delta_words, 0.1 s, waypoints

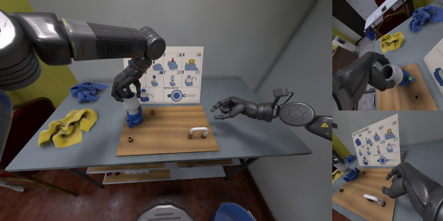R 205 348 326, -82 57 -4, -5 0 100, 13, tips 15 27 124, 15 67 126, 7 44 74, -10 40 66, -21 39 60. L -150 305 378, 0 100 1, 97 0 26, 50, tips 15 -13 124, 24 -78 125, 6 -79 125, -10 -42 56, -22 -42 51. Base. Head -3 37. Camera 462, 0 71 70, 100 0 0

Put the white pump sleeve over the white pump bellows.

R right 1 tipaway 0 open 1t500500500i500500500m500500500r500500499l500500500 L down 27 cw 1 close 14t502467492i499517497m500517495r500501501l501501501 B500500500 E499500
